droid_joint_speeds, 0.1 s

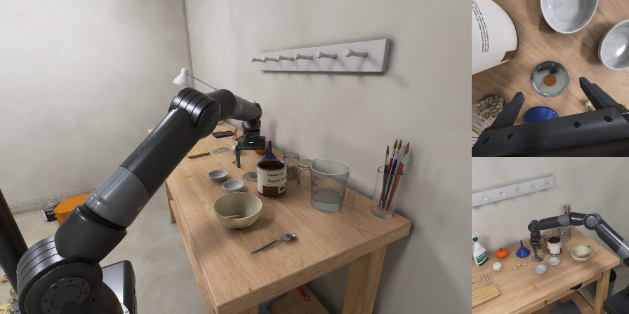R joints -18 50 30 61 -24 74 -10, 656 399 61, -1 -1 -100, -82 57 0, 110. Camera 234 -450 472, 35 86 -37, 92 -40 -6

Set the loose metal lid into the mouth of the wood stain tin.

[0.10, 0.12, 0.19, 0.08, -0.21, -0.10, 0.12, 0.00]
